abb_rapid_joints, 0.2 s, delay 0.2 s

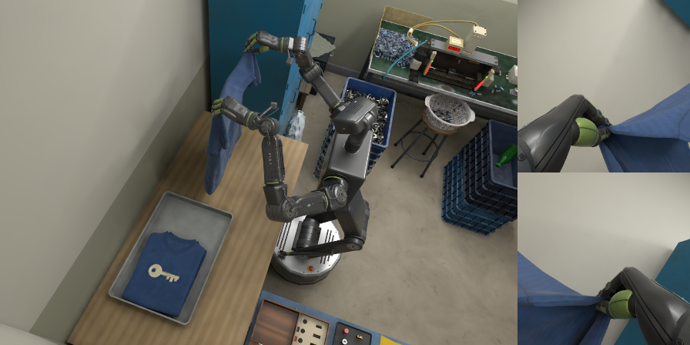R joints 105 34 -42 91 -133 80 -148, 571 -186 1498, 73 12 -67, 67 11 74, 0, tips 15 40 126, 23 52 126, 3 47 125, -12 47 121, -28 49 109. L joints 127 44 -77 91 63 -63 45, 566 181 1505, 73 -13 -67, -66 12 -75, 0, tips 13 -43 124, 22 -50 126, 3 -52 125, -12 -47 122, -28 -48 109. Torso joints 469. Base. Camera 237 1013 2490, 9 -53 -84, -95 -30 9
T_ROB_R: MoveAbsJ [104.9,34.4,-41.6,90.9,-133.4,80.2,-147.8], vmax, fine, tool0;
T_ROB_R: g_MoveTo 0.0;
T_ROB_R: Set_thumb [15.3,40.2,125.5];
T_ROB_R: Set_index [22.7,51.6,126.1];
T_ROB_R: Set_middle [3.1,47.3,125.5];
T_ROB_R: Set_ring [-12.2,47.1,121.1];
T_ROB_R: Set_little [-27.7,48.6,109.3];
T_ROB_L: MoveAbsJ [127.5,44.4,-76.6,91.0,62.7,-62.7,45.1], vmax, fine, tool0;
T_ROB_L: g_MoveTo 0.0;
T_ROB_L: Set_thumb [12.7,-42.8,124.4];
T_ROB_L: Set_index [22.1,-49.9,125.6];
T_ROB_L: Set_middle [3.0,-51.7,125.4];
T_ROB_L: Set_ring [-12.3,-46.5,121.9];
T_ROB_L: Set_little [-27.8,-48.4,108.9];
Set_torso [468.6];
Set_base [0.0,0.0,0.0];

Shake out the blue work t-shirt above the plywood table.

T_ROB_R: MoveAbsJ [104.9,34.3,-41.7,90.8,-133.4,80.2,-147.9], vmax, fine, tool0;
T_ROB_R: Set_thumb [20.0,76.9,106.1];
T_ROB_R: Set_index [18.2,29.3,115.9];
T_ROB_R: Set_middle [4.7,38.4,120.5];
T_ROB_L: MoveAbsJ [127.5,44.3,-76.6,90.9,62.7,-62.7,45.0], vmax, fine, tool0;
T_ROB_L: Set_thumb [19.5,-77.1,106.6];
T_ROB_L: Set_index [18.4,-29.2,115.9];
T_ROB_L: Set_middle [4.7,-40.8,119.9];
Set_base [0.0,0.1,0.0];
